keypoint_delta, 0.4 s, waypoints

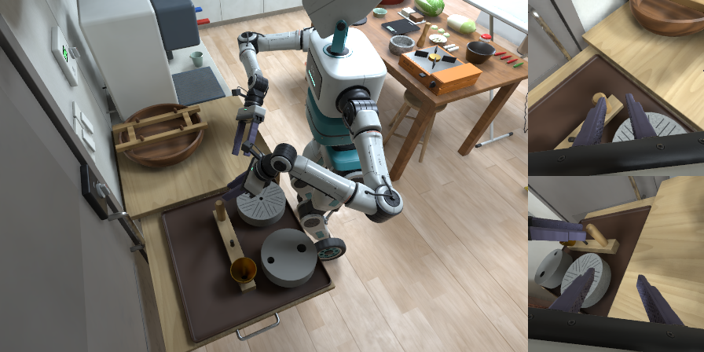R -84 843 798, -24 57 -78, -54 59 60, 78. L -112 822 606, -63 77 14, 26 4 97, 36. Base. Camera 938, 0 78 63, 100 0 0

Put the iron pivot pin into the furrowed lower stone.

R534531436506475494521497482 L562531389469487464501491460 B500500500
